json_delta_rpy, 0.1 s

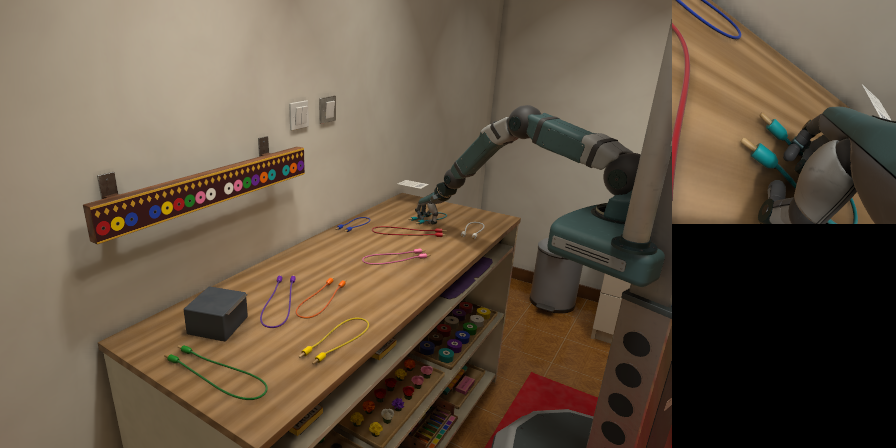R 771 -14 798, 1 0 -100, 100 -4 1, 16, tips 17 25 107, 17 68 108, 6 43 74. Base. Camera -524 1283 1506, 77 -52 -37, -56 -83 0

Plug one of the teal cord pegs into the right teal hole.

{}
